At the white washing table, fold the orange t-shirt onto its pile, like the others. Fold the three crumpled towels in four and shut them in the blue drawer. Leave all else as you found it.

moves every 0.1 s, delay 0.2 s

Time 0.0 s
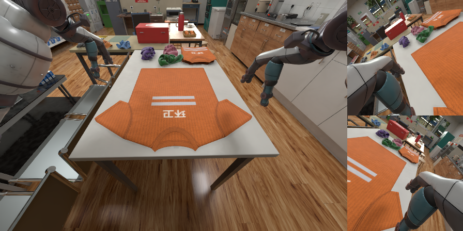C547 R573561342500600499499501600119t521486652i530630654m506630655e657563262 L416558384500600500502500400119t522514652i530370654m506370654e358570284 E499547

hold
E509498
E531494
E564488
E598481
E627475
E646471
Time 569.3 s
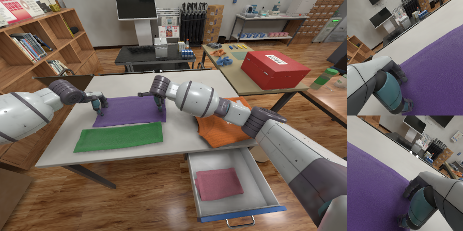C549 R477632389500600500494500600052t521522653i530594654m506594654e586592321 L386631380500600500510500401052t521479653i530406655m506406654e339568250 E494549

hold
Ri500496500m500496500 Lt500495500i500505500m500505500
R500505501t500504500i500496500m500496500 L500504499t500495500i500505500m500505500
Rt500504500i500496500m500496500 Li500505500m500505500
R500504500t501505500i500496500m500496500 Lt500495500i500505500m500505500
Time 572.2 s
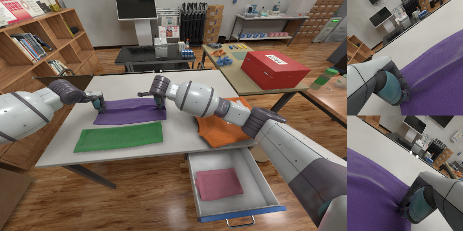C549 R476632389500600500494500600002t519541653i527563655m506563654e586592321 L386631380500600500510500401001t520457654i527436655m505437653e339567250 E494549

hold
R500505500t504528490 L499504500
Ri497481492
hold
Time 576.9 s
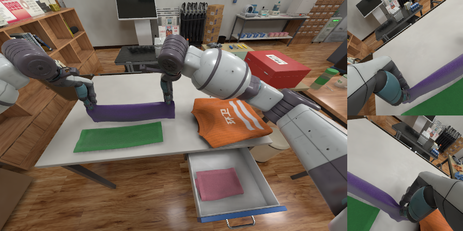C549 R492597362502598479490521597001t521541653i531563655m505562654e600574324 L400595353502598480509480403000t520457654i526436655m505437653e335554245 E494549

hold
hold
L500499500
hold
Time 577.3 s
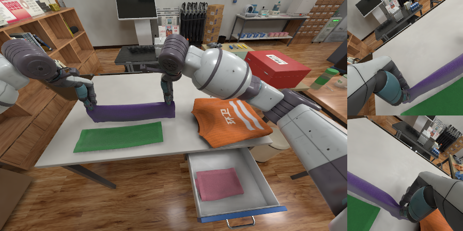C549 R492597362502598479490521597001t521541653i531563655m505562654e600574324 L400596352502598480509479403000t520457654i526436655m505437653e335554245 E494549

hold
hold
hold
hold
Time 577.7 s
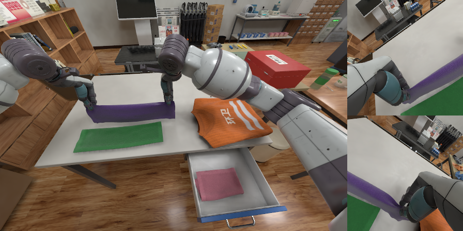C549 R492597362502598479490521597001t521541653i531563655m505562654e600574324 L400595352502598480509479403000t520457654i526436655m505437653e335554245 E494549

hold
hold
hold
hold
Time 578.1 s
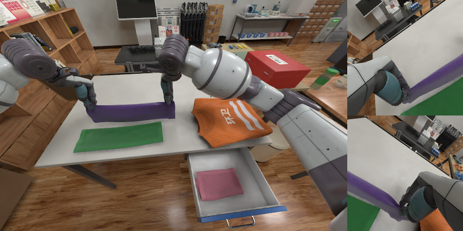C549 R492597362502598479490521597001t521541653i531563655m505562654e600574324 L400595352502598480509479403000t520457654i526436655m505437653e335554245 E494549

hold
hold
hold
hold
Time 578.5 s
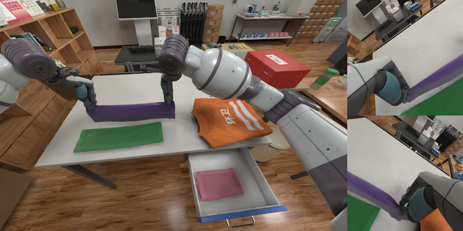C549 R492597362502598479490521597001t521541653i531563655m505562654e600574324 L400595352502598480509479403000t520457654i526436655m505437653e335554245 E494549

hold
hold
hold
hold
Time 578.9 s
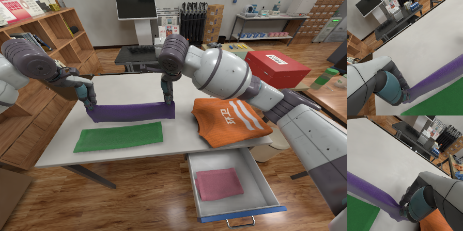C549 R492597362502598479490521597001t521541653i531563655m505562654e600574324 L400595352502598480509479403000t520457654i526436655m505437653e335554245 E494549

hold
hold
hold
hold
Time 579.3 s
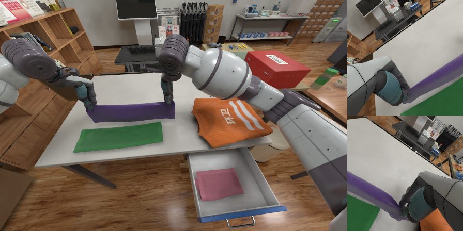C549 R492597362502598479490521597001t521541653i531563655m505562654e600574324 L400595352502598480509479403000t520457654i526436655m505437653e335554245 E494549

hold
R500503501499500500500 L500503501498500500500
R500506502497500499500 L500506502497500499500
R500511504495500499500 L501511505495500499500
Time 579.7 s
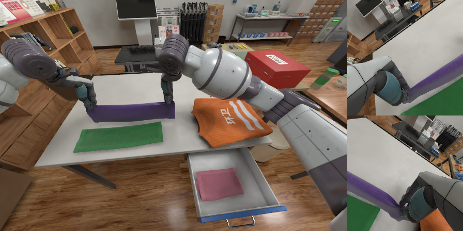C549 R492597362502598479490521597001t521541653i531563655m505562654e600574324 L400595352502598479509479403000t520457654i526436655m505437653e335554245 E494549

R499513505495500500500 L501514507494500499500
R499516507495500500500 L500516508494500499500
R500516509495500500500 L499516510495499500500
R499517511496500499500 L499516512496500500500
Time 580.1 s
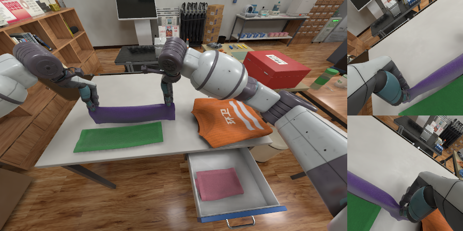C549 R491601363503596473490527596001t521541654i531562655m505562654e599575324 L400600354503596472509472404000t520457654i526436655m505438653e336556249 E494549

R499516513497500500500 L499516513497500500500
R498515515497500500500 L499515514498500500500
R499514516497500500500 L498515515498500500500e507504514
R498514516498500500500 L499514517497500500500e507502515
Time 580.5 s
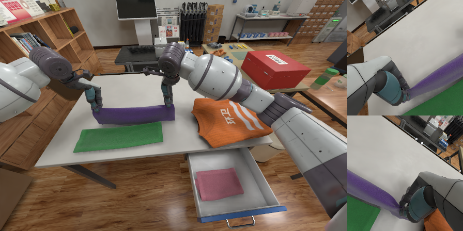C549 R491608368503594467491533594001t521541654i531562655m505562653e597578324 L400606359504594467509467406000t520457654i526436655m505438653e339559254 E494549

R499514517498500500500 L498514517e508505515
R499514517498500500500 L499513516498500500500m501507497
R499513516498500500500 L498514515498500500500
R498513515 L499513516
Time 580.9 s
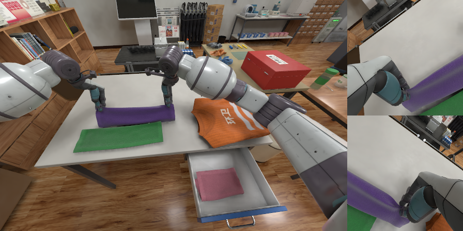C549 R491613374504593463491537593001t521541654i531562655m505562653e594579324 L399612365504593464509463407000t520458654i526436655m505438653e342561260 E494549

R498514515e495500502 L499514516i502521491
R499514515 L499514515
R499513516 L498514514
R499513515 L498513515
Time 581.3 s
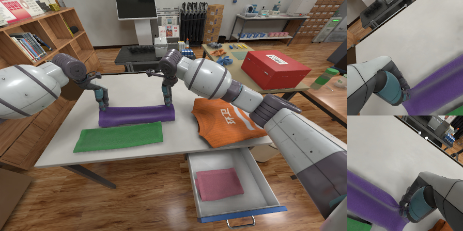C549 R490619380504592462491538592001t521541654i531562655m505562653e591580325 L399617372504592462509462408000t521458654i529437655m505438653e346564265 E494549

R498513516 L499513516
R498512516 L499512516
R498511517501500500500 L498511516501500500500
R499509515 L498510515
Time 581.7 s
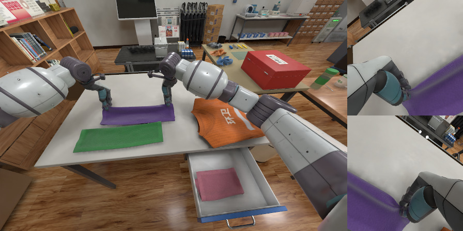C549 R489624387504592462491538592001t521541654i531562655m505562653e589581326 L398623378504592462509462408000t521457654i531437655m505438653e349566270 E494549

R499507513502500500500 L499508514502500500500
R499505510 L500505511
R499504508 L499503507e502498504
L499502503
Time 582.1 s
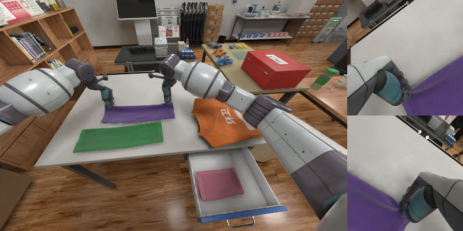C549 R489628393504593463491537592001t521541654i531562655m505562653e586581326 L398627384504593463509463408000t521457654i531437655m505438653e352568273 E494549

R500500502501500500500
hold
L500499501
hold
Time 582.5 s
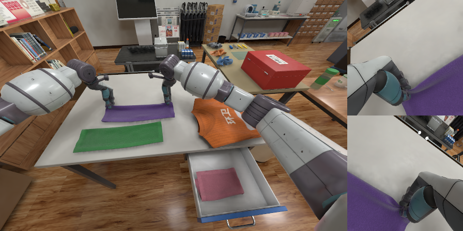C549 R488628395504593464491536593001t521541654i531562655m505562653e585581326 L397627385504593464509463407000t521457654i531437655m505438653e353568275 E494549

Rt503526491i498485494m501496498 Lt503473490i498515494m501504498
Rt501508497i499507501m501510501 L500499500t501492496i499494501m500489501
R500499500t500487500i499524501m500524502 Lt500514500i499479501m500476502
R500498500t500479500i500531500m500529501 L500498500t500523500i500473501m500471502
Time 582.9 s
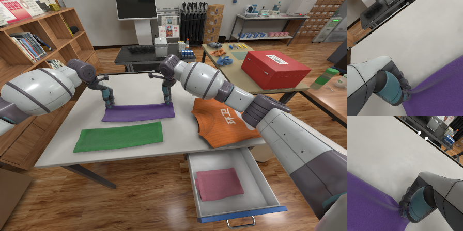C549 R489628395504593464491536593001t521540654i530562655m505562653e585581326 L397627385504593464509464407000t521458654i530437655m506438653e353568275 E494549

R500498501t501476501i500528498m500522500 L500497501t500525500i500475499m501479500
R500498501t500488500i500515498m500512499 L500497501501500501500t500513499i500484498m501488499
R500498501t500498500m500505500 L500497501t500503500i500493499
R500497501t500501500 L500498501m500498500
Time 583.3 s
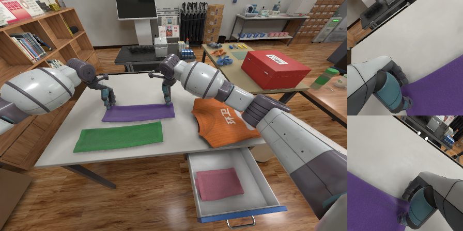C549 R489628395504593464491536593050t521522654i530593655m506591655e585581327 L397626386504593464509464407049t521478653i530410655m506408655e353568275 E494549

L499498501
L500499501
R500500500 L500499500
L500499500
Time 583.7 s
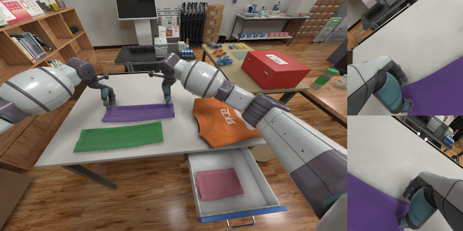C549 R488627395504593464491536593053t521521653i530595654m506595655e584581327 L397626386503593465510464407053t521479654i530405655m506405654e353568275 E494549

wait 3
R499495503 L500496503501500500500
R499490506501500501500 L499492506
R498484509503499501500 L499486510503500500500
R497482510504497501500e500488504 L498484510504501500500
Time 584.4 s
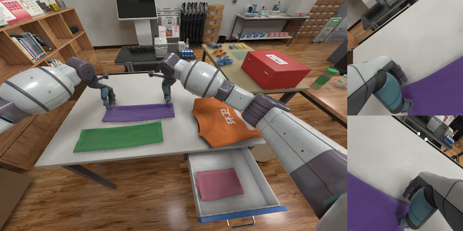C549 R488626395504593464491536593053t521521653i530595654m506595655e584580327 L397625386503594465510465407053t521479654i530405655m506405654e353567275 E494549

R495482506505493501500 L498481506504501500500
R494484501505488502500 L496480501505501500500
R492487496505485502500 L495481496505502500500
R491487494505484502500 L493481493505502500500
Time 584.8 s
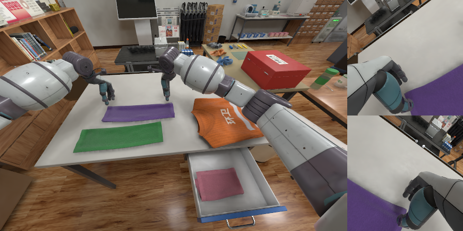C549 R487620399504595469486531594053t521521653i530595654m506595655e584577328 L396619390503595469509469405053t521479654i530405655m506405654e353566276 E494549

R488488491504484503500 L492482491505502500500
R486490490504484503500 L491484490505502500500
R484491489504484503500 L491485488505502500500
R483492489504484502500 L489485487504502500500
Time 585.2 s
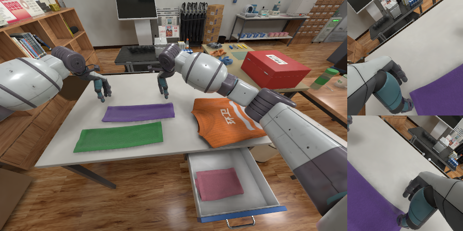C549 R484615397507597477465524590053t521521653i530595654m506595655e586576328 L394611388502597476507476403053t521479654i530405655m506405654e349563271 E494549

R482492488504483503500 L489485486504502500500
R482493488504483503500e501499500 L489485486505502500500
R482495488504484503500e501499500 L489486486505501500500
R482496488504484503500 L488486486505501500500
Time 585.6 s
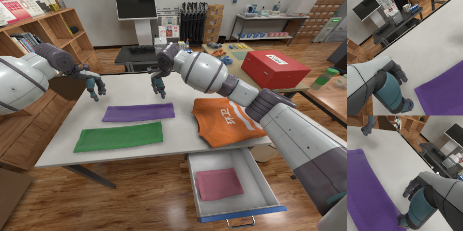C549 R477611393508598485444517581053t521521653i530595654m506595655e586576328 L390605383501598483504483402053t521479654i530405655m506405654e343561263 E494549

R483499488504484503500 L489487486505502500500
R484500490503484502500 L489488486504502500500e489489478
R484500490502483502500 L490487486504503500500
R483500491501483502500 L490487486505503500500
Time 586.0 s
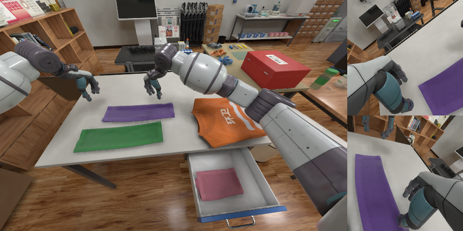C549 R470610389507599493426510567053t521521653i530595654m506595655e586576328 L385599378500600490502490400053t521479654i530405655m506405654e338558253 E494549

R483501491500483502500 L490488485505503499500
R483501491500483502500 L490488485505502499500
R483502491500483502500 L490488484505502499500
R482503490500483502500 L490488483504502499500
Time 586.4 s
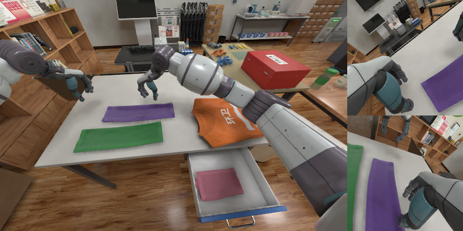C549 R463610385506600496412507547053t521521653i530595654m506595655e583577329 L381594372500600497498497400053t521479654i530405655m506405654e334554243 E494549

R482503491500483502500 L490488483504503499500
R482504491501483502500 L490489482505503500500
R482505491501483502500e485502503 L490490482505503500500
R482506490500484502500e485502502 L490490481505502499500
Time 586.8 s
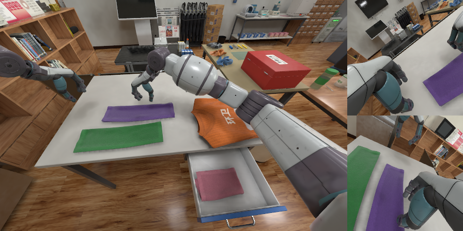C549 R455611381504600498403504525053t521521653i530595654m506595655e578579329 L377589366501600504494504400053t521479654i530405655m506405654e331550233 E494549

R483505491500485502500e484502502 L490491483504502499500
R485506493500487502500 L491492485503502499500
R488505494500490501500 L494495489503502499500
R492504496500493501500 L496496492
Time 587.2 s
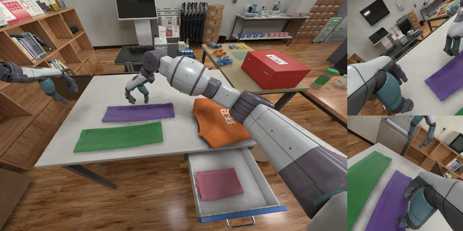C549 R448613377501600500400501502053t521521653i530595654m506595655e571580330 L373585359501599511491511401053t521479654i530405655m506405654e329544221 E494549

R496502498500496500500 L498498495501501500500
hold
hold
hold
